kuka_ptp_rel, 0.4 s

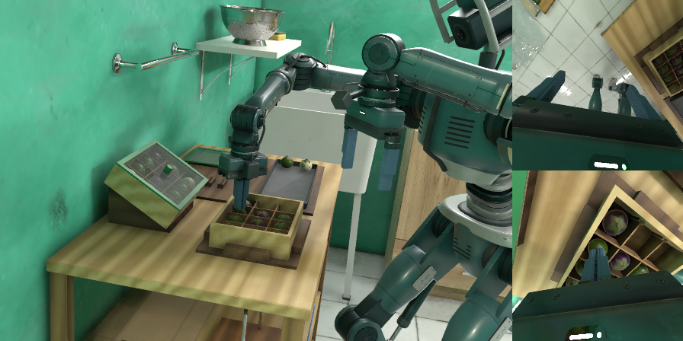R joints 97 28 -113 76 -78 73 -55, 546 -165 826, -1 0 -100, -98 -19 1, 2. L joints 111 44 -93 92 -74 101 -131, 476 223 1030, 0 0 -100, 0 -100 0, 110. Torso joints 315. Base. Camera 1053 1034 1318, -39 -87 -30, -92 38 9

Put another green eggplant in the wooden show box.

R: PTP_REL {A1 -0.04, A2 -0.03, A3 0.01, A4 0.01, A5 -0.03, A6 -0.03, A7 0.05}
R: GRIP(14.1)
